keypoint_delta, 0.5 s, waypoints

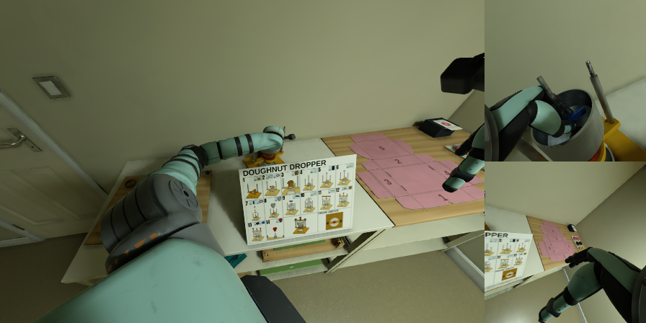R 299 173 159, 0 100 0, 79 0 61, 81, tips 13 -10 103, 18 89 104, 3 90 105. L 116 479 629, 25 91 32, 34 23 -91, 10, tips 13 -29 104, 18 -50 105, 4 -52 105. Base. Head 52 41. Camera 655, -3 69 73, 100 4 0

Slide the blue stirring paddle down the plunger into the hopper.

R500500500 L500500500502501495498499504t500503500i500497500m500498500 B500500500
